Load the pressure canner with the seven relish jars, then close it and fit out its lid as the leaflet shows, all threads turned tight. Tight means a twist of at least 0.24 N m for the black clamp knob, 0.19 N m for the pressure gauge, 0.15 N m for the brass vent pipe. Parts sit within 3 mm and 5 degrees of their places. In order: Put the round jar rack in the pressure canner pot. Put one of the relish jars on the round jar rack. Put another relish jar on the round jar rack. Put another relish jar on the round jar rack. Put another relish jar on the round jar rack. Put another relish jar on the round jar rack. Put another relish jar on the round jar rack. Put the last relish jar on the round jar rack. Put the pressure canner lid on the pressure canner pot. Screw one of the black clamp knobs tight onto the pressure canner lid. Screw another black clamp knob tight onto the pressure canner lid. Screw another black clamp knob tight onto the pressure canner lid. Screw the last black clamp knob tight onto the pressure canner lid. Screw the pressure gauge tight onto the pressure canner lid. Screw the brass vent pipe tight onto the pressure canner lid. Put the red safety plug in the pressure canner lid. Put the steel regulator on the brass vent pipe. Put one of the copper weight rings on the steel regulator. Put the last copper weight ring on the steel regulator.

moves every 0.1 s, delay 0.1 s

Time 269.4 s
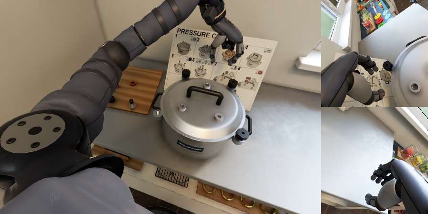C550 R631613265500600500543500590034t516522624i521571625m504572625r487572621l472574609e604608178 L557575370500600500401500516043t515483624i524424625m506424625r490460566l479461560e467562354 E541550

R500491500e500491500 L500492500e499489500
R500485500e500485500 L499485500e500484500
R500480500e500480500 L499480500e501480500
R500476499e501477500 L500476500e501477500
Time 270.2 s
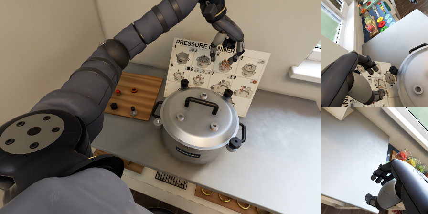C550 R631612265500600500543500590034t516522624i521571625m504572625r487572621l472574609e605609179 L557573370500600500401500516043t515483624i524424625m506424625r490460566l479461560e467562354 E541550

R500479500e500479500 L500479500e500478500
R500480500e499479499 L500480500e500479500
R500478500e500478500 L499478500e500478500
R499478500e500478500 L499478500e500478500
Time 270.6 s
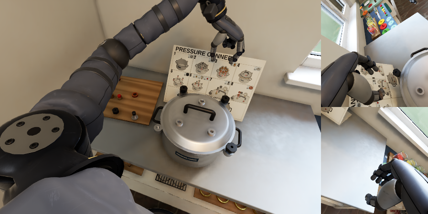C550 R631612265500600500543500590034t516522624i521571625m504572625r487572621l472574609e605609179 L557573370500600500401500516043t515483624i524424625m506424625r490460566l479461560e467562354 E541550

R499478500e500479500 L500478500e500478500
R500480499e499479499 L500480500e501479500
R500478499e500478500 L500479500e501478500
R500479500e500479500 L500479499e500478500
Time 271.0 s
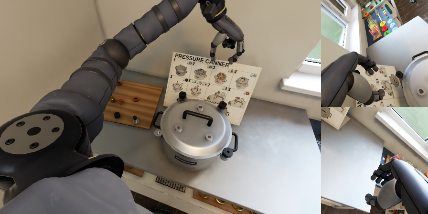C550 R631612265500600500543500590034t516522624i521571625m504572625r487572621l472574609e605609179 L557573370500600500401500516043t515483624i524424625m506424625r490460566l479461560e467562354 E541550

R500479500e500479500 L500479499e500479500
R500480500e499479500 L500480500e500480500
R500483500e498480498 L500483500e500480500
R500488500e497484498 L500488500e499484500
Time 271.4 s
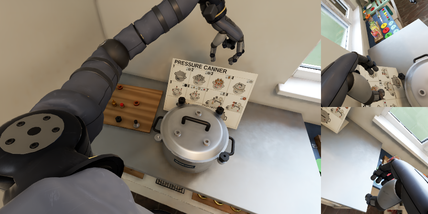C550 R631612265501600500543500590034t516522624i521571625m504572625r487572621l472574609e604608178 L557574370500600500401500516043t515483624i524424625m506424625r490460566l479461560e467562354 E541550

R500494500 L499494500
hold
hold
hold
